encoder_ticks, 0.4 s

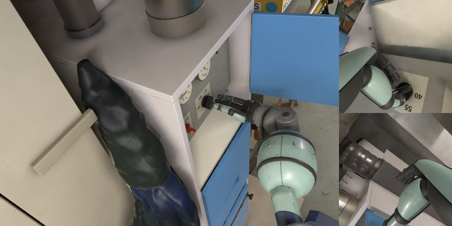R joints 87 51 -17 131 -117 94 -46, 441 -205 1510, 59 80 -7, 80 -60 -7, 96, tips 15 -12 123, 21 106 124, 4 106 125, -13 107 122. L joints 114 45 -106 118 29 -57 -45, 653 154 1270, 96 24 17, -29 67 68, 29, tips 15 -24 124, 21 -69 126, 4 -69 125, -12 -69 122. Torso joints 464. Camera 314 633 1897, 53 -44 -73, -77 -61 -19
3035,2630,1853,3542,720,3116,1523,96,15,-12,123,21,106,124,4,106,125,-13,107,122,3340,2563,845,3395,2379,1404,1542,29,15,-24,124,21,-69,126,4,-69,125,-12,-69,122,464

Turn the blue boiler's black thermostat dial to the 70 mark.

3035,2630,1853,3543,721,3116,1523,96,15,-12,123,21,106,124,4,106,125,-13,107,122,3338,2558,845,3363,2386,1428,1527,29,15,-24,124,21,-69,126,4,-69,125,-12,-69,122,464
